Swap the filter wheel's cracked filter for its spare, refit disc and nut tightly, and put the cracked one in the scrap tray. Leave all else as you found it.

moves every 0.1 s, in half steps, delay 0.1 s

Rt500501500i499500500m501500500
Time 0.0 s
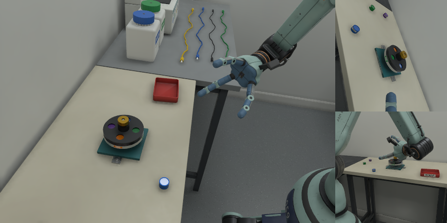C541 R544591380426521436434466566142t500418647i571541647m429541647e596509369

R493500499500502497500t500512500i490494500m510494500
R483498499499504494500
R471498497502506491500t500510499i491495499m509495499
R461498497502508488500t500507499i491495499m509495499
R453496495501508486500t500506500i490495500m510495500
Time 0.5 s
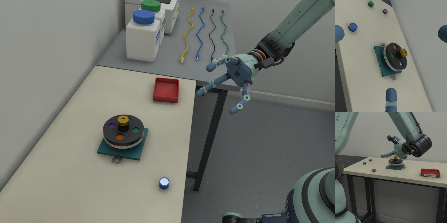C541 R539591380425525439434469568121t500431647i559534647m441534647e596508366

R445498494501510483500t500505500i490494500m510494500
R443498495502512481500t500506500i489494500m511494500
R441498493502514481500t500507500i490494500m510494500
R440500495501514483500t500508500i490494500m510494500
R440500495501512483500t500509500i490494500m510494500
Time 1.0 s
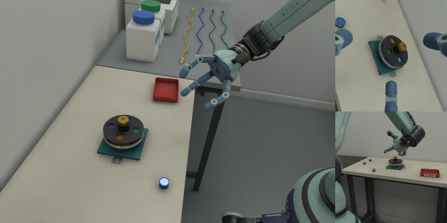C541 R524591378424538447437479574090t500441646i544525647m456525647e595505357

R440502495501512480500t500509500i490494500m510494500
R440504495502512481500t500509500i490494500m510494500
R440504495502514481500t500511500i495497500m505497500
R441504493502514481500t500512500i496497500m504497500
R441506493501512483500t500512500i496498500m504498500
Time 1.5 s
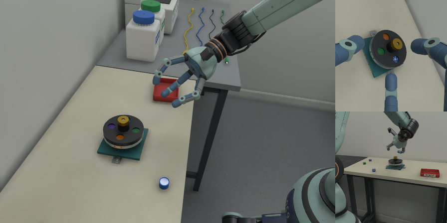C541 R507593377427553456443489581061t500457647i531518647m469518647e593505352

R440508495501512483500t500504499i493496498m507496498
R440510495502512481500t500518494i474485489m526485489
R444508496501512483500t500507499i492496498m508496498
R450508495501512486500t500520494i481489491m519489491
R456508497501510486500t500494503i514508505m486508505
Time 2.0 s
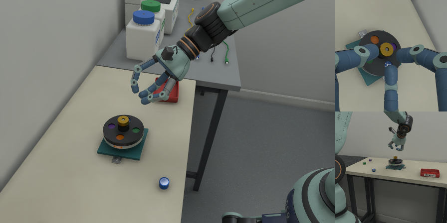C541 R491595375433565464450497587023t500474644i514508642m486508642e589506351

R466506498500506490500
R476504498501504493500i516509506m484509506
R487502497
hold
hold
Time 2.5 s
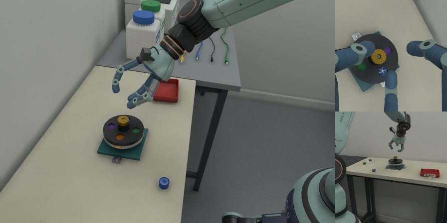C541 R485597374437570467454500589046t500469646i527516646m473516646e584508352

R500500500501502498500
R498502499503502493500
R497506497506500487500
R494512495510498478500
R494514495514500473500
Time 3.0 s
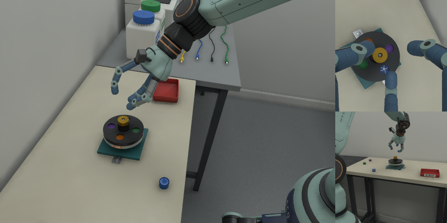C541 R484598374442576470455500589047t500468646i527516646m473516646e584508351

R492516494515500469500
R492516494515500469500
R491516495517500467500
R492518494517500467500
R492518494515500469500
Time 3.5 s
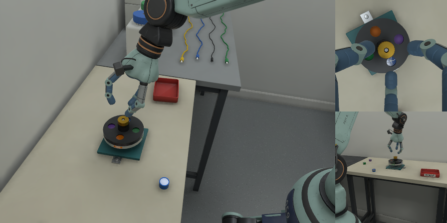C541 R483603373468593483454500589047t500468646i527516646m473516646e577512350

R492518494515500469500
R494518495515500469500
R495518496516500471500
R495520496513500477500
R495524496507500485500
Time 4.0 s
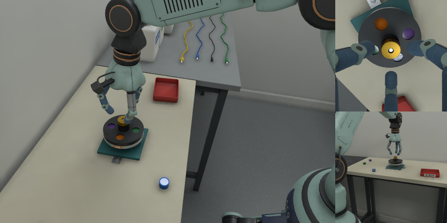C541 R482608372495600497454500589047t500468646i527516646m473516646e566520350

R497530497503500493500
R498532499
R501522498
hold
R500500500
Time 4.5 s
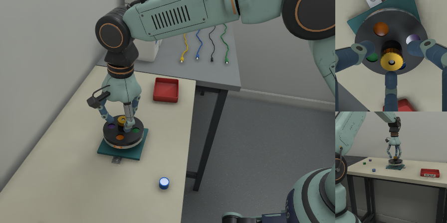C541 R482614372500600500454500589047t500468646i527516646m473516646e561524350

hold
Rt500505500i495497500m505497500
Rt500511500i490494500m510494500
R500498503t500511500i490494500m510494500
Rt500503500i498499500m502499500
Rt500505498i492496496m508495496
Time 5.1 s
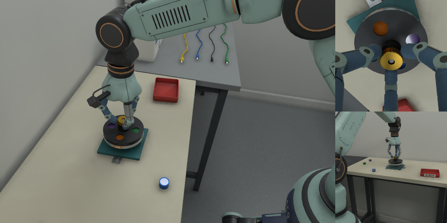C541 R482614372500600500454500589027t500479646i519511647m480511647e561524350

Rt500512494i484491490m517490490
Rt500521490i474485484m527485483
Rt500514494i481489490m521488489
hold
Ri482491490
R500498500500498500500
R500498500500488500500i481491490
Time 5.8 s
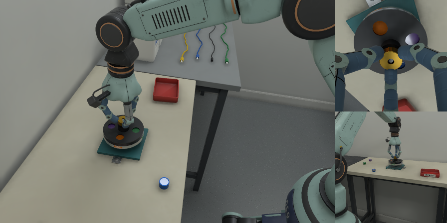C541 R482614372500600500454500589022t500481645i516509645m482510646e561524350

R500500500500476500500
R500500500500462500500
R500498500500450500500t500516492i480488488m525489486
R502498501500434500500t500519490i480485486m529489483
R502500501500420500500t500521489i480482484m533490480
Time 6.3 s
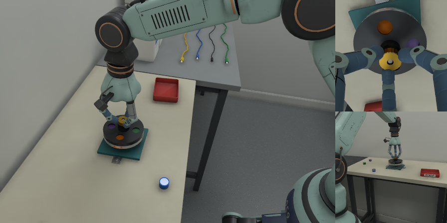C541 R482614372500600500432500573022t500481645i512512645m479506646e561524350

R500498500500408500500i481480484m533492481
R500498500502400501500i481477484m533497482
R497498500502396501500i484473484m533501483
R497496500503396500500i486470484m534504483
R496498499501396498500
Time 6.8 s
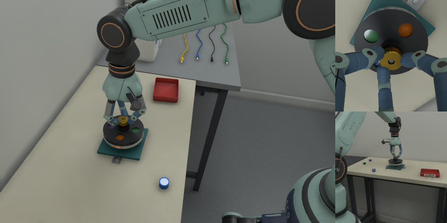C541 R482614372500600500400500496021t500482645i509516644m481499645e561524350

R498498496500394500500t499520489i482472482m532501483
R499498494500396500500
R502498494501396498500t499520489i476476481m528498484
R503500493501396498500
R505500494502394501500i473479481m525496485
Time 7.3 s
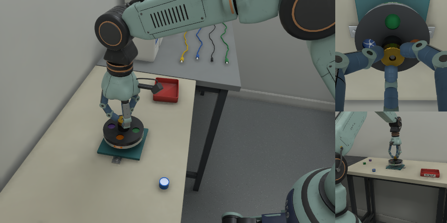C541 R481614373500600500447500415021t500482645i520509646m487508645e560525350

R507498495502398501500
R507498495501396498500
R507500498501396498500
R506498499500396500500
R507498501500396500500
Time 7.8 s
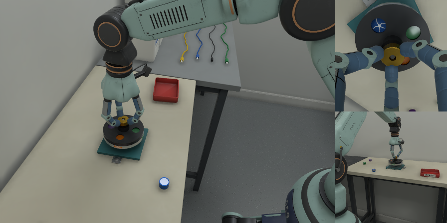C541 R481614372500600500541500409021t500482645i521508646m488508645e560524350

R506500502502402501500
R505498504502440501500i472480480
R503498505500478500500
Ri471480480m524495486
hold
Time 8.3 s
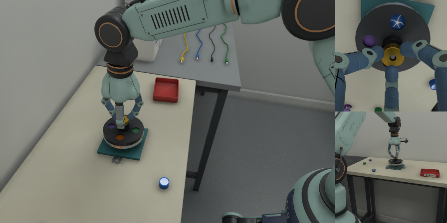C541 R482614372500600500588500453021t500482645i521509646m488508645e560524350

R502500501500500500500
hold
Rt501520489i471481480m523496487
hold
R500500500500500500500
Rt501519489i470481479m522496487
hold
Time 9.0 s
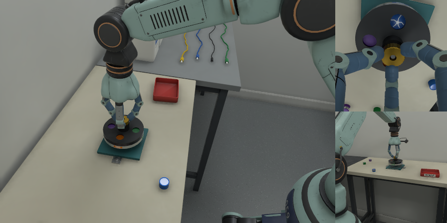C541 R481614371501600500589499454021t500482645i521509646m488508645e560524350

hold
R502500501t501518491i471482481m519494489
R502498504499502502500t501509496i485490493m510498495
R503498505500506503500t500499500i500500501m500501500
R503500505502508501500t500498500i502501500m498501500
R502500504500506500500t500496500i504502500m497502500
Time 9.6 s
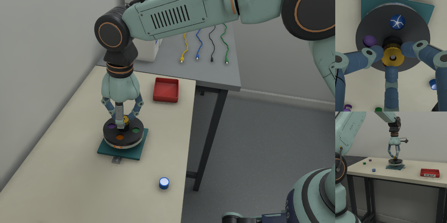C541 R482614372500600500588500452024t500480646i522510647m486509645e561524350

R502500501500508500500t500493500i506504500m492505500
R502500501500514500500t500491500i503504500m490506500
R500500500500526500500t500495501m492505501
R500500500500540500500t500498501i499501500m496502501
R500500500499558502500
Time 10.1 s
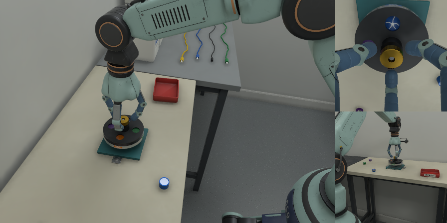C541 R482614372500600500578500438042t500471646i526514647m475515646e561524350

R500500500499576502500
R500500500500592500500
R500500500500602500500
R500500500498606499500
R500498500497606500500
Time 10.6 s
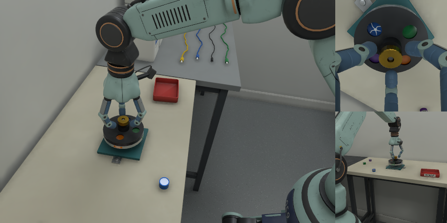C541 R482614372500600500509500400042t500471647i525514647m475515646e561524350

R500500500499608502500
R500500500500606500500
R500500500500608500500
R500500500500608500500
R500500500497608500500
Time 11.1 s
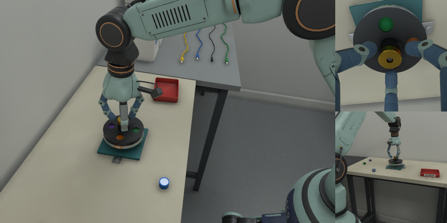C541 R482614372500600500420500440042t500471647i525514647m475515646e561524350

R500500500497610500500
R500500500500608500500
R500500500500608500500
R500500500499608502500
R500500500499606502500
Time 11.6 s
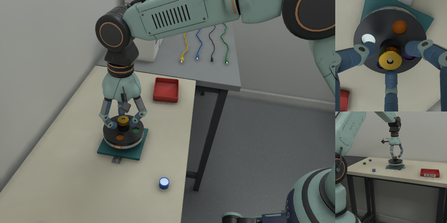C541 R482614372500600500407500537042t500471647i525514647m475515646e561524350

R500500500500608500500
R500500500498610499500
R500500500497608500500
R500500500499610502500
R500500500500608500500
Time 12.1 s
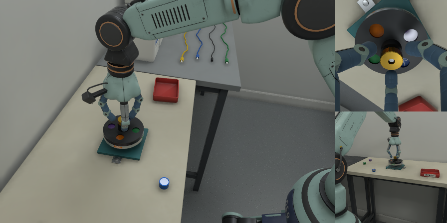C541 R482614372500600500483500599042t500471647i525514647m475515646e561524350

R500500500500608500500
R500500500500608500500
R500500500500606500500
R500500500499608502500
R500500500499606502500
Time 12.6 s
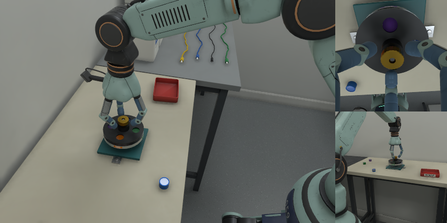C541 R482614372500600500575500566042t500471647i525514647m475515646e561524350

R500500500500608500500
R500500500500602500500
R500500500500562500500
R500500500500522500500
hold
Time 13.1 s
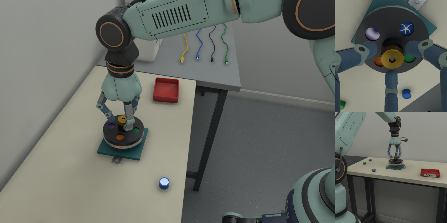C541 R482614372500600500600500493042t500471647i525514647m475515646e561524350

hold
Rt500506500i494497500m505497500
R502502501t500502499i497499499m502499499
Rt500507498i491495497m508495497
Rt500505500i495498500m504498500
R500500500500498500500t500503501i497499501m502499501
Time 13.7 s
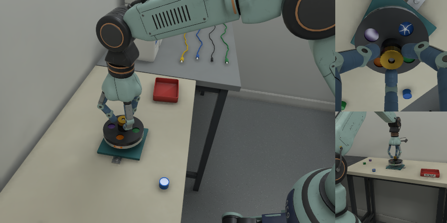C541 R482614372500600500600500493030t500477645i520511645m480512645e561524350

R500500500500496500500t500502501i503502501m501499502
R500500500500494500500t500503500m503498501
R500500500500490500500t500502500i499499499m502499500
R500500500500478500500t500506497i489493496m507496496
R500500500500462500500t500512494i482489491m514492491
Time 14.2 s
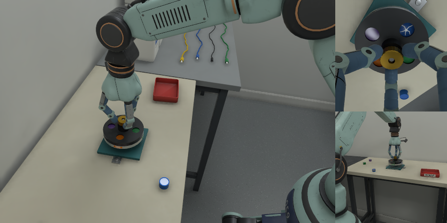C541 R482614372500600500600500500027t500480647i520512646m482510647e561524350

R500500500500442500500t500513494i482490491m516491491
R500498500500424500500t500510496i487492494m512493494
R500498500500410500500
R500498500500402500500t500511495i487491493m514493493
R500498500501400498500t500512494i485490492m516492492
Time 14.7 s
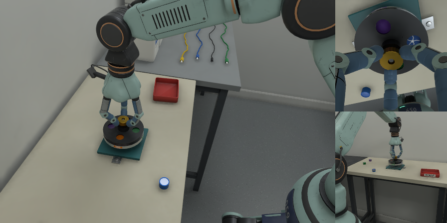C541 R482614373500600500579500562023t500481646i517510646m482509646e561524350

R500498500501398498500t500514493i483489490m518491490
R500498500500398500500t500515493i482489490m519491490
R500498500500398500500t500514493
R500498500500398500500
R500498500500400500500
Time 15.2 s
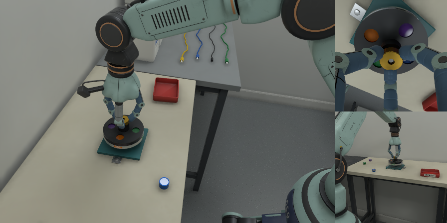C541 R482614372500600500494500600023t500481646i517510646m482509646e561524350

R500498500502400501500
R500498500502398501500
R500498500500398500500
R500498500501400498500
R500498500501398498500
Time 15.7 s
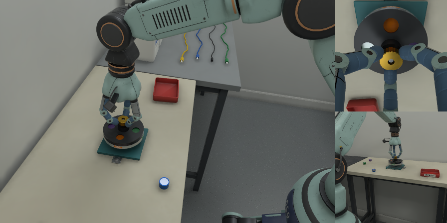C541 R482614372500600500416500554023t500481646i517510646m482509646e561524350

R499498502500400500500
R499498502500400500500
R500498500502398501500
R500498500502400501500
R499498502500398500500
